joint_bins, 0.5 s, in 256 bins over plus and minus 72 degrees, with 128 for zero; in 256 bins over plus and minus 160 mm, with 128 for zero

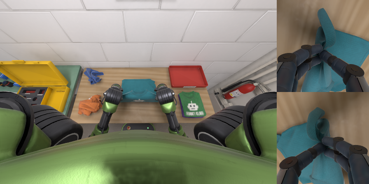R joints -25 -22 145 -24 -85 -150, 351 -151 177, 8 0 -100, -98 20 -8, 0, tips 0 -4 144, 12 7 146, -12 8 146. L joints -27 -21 145 -26 -87 -147, 349 143 177, 8 0 -100, 97 21 8, 0, tips 0 3 145, 12 -9 146, -12 -9 146. Torso joints 657. Base. Head 0 66. Camera 90 0 839, 40 0 -91, 0 -100 0

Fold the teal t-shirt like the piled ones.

119 112 121 124 140 145 0 128 128 128 128 128 128 128 128 128 117 112 121 124 139 146 0 128 128 128 128 128 128 128 128 128 128 128 128 128 128 128
